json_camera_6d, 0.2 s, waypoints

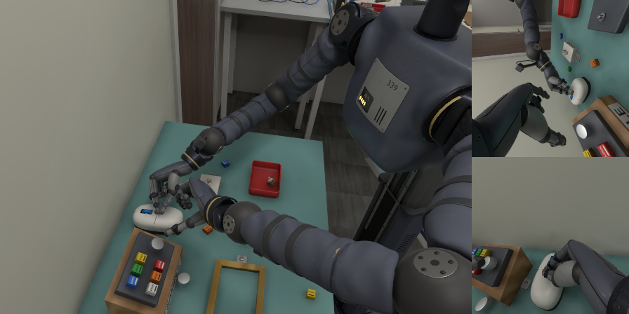R -194 133 935, -13 98 -17, -99 -13 0, 0, tips 19 42 124, 18 51 126, 7 45 63, -10 43 56, -22 42 51. L -130 121 793, -83 35 42, -9 67 -74, 59, tips 15 3 125, 15 -97 125, 6 -43 74, -10 -40 66, -22 -39 59. Camera 797, 6 -73 -68
{"right": {"position": [-0.194, 0.133, 0.935], "rotation": [0.022, -0.171, -0.985, -0.992, -0.127, 0.000], "gripper": 0.000, "thumb": [0.019, 0.042, 0.124], "index": [0.018, 0.051, 0.126], "middle": [0.007, 0.045, 0.063], "ring": [-0.010, 0.043, 0.056], "little": [-0.022, 0.042, 0.051]}, "left": {"position": [-0.130, 0.121, 0.793], "rotation": [0.543, 0.653, 0.527, -0.090, 0.670, -0.737], "gripper": 0.059, "thumb": [0.015, 0.003, 0.125], "index": [0.015, -0.097, 0.125], "middle": [0.006, -0.043, 0.074], "ring": [-0.010, -0.040, 0.066], "little": [-0.022, -0.039, 0.059]}}

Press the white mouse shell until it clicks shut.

{"right": {"position": [-0.195, 0.151, 0.955], "rotation": [-0.011, -0.132, -0.991, -0.994, -0.106, 0.026], "gripper": 0.000, "thumb": [0.017, 0.053, 0.120], "index": [0.019, 0.039, 0.121], "middle": [0.007, 0.045, 0.063], "ring": [-0.010, 0.043, 0.056], "little": [-0.021, 0.042, 0.051]}, "left": {"position": [-0.137, 0.124, 0.794], "rotation": [0.547, 0.651, 0.526, -0.091, 0.671, -0.736], "gripper": 0.059, "thumb": [0.015, 0.004, 0.125], "index": [0.015, -0.097, 0.125], "middle": [0.006, -0.044, 0.074], "ring": [-0.010, -0.040, 0.066], "little": [-0.021, -0.039, 0.059]}}
